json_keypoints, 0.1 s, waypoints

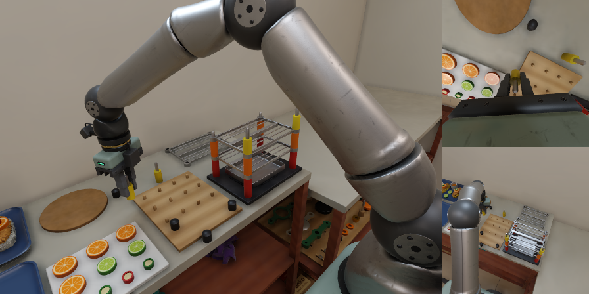R 565 241 84, 0 0 -100, 50 -87 0, 20. Base. Camera 0 391 471, 69 -55 -47, -65 -76 -5
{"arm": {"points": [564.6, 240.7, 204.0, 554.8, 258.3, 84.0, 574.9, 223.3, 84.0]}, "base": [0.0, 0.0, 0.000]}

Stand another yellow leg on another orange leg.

{"arm": {"points": [562.1, 217.1, 221.6, 554.3, 230.5, 101.6, 569.7, 203.9, 101.6]}, "base": [0.0, -1.1, 0.000]}
